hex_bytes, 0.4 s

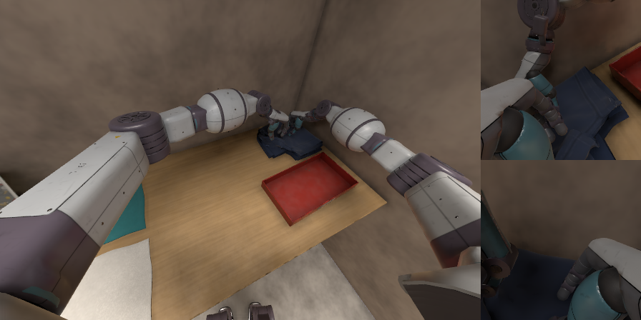R 286 638 758, -31 95 -7, -31 -3 95, 14, tips 23 35 153, 23 83 155, 9 54 91. L 192 578 655, 5 100 2, -86 6 -50, 40, tips 21 -27 153, 30 -88 155, 6 -88 154. Base. Camera 697, 0 77 64, 100 0 0

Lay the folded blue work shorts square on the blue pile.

8028027F7800800800E1B8008008008008008008008008007F87CB7EF7F9809816A9A800800800800800800800800800800800800
